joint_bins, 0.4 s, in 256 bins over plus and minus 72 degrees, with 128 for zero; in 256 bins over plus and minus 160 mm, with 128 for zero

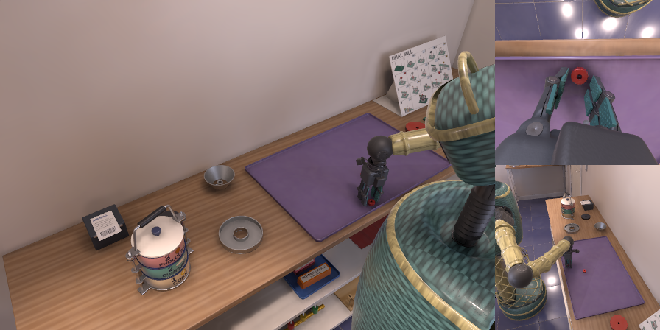R joints 125 87 35 133 -102 -75 -108, 465 -432 31, -1 0 -100, 43 90 0, 42. Torso joints 728. Base. Camera -46 583 1087, 59 -49 -65, -65 -76 -3

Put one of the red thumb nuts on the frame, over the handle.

128 128 128 128 128 128 128 4 128 128 128 128
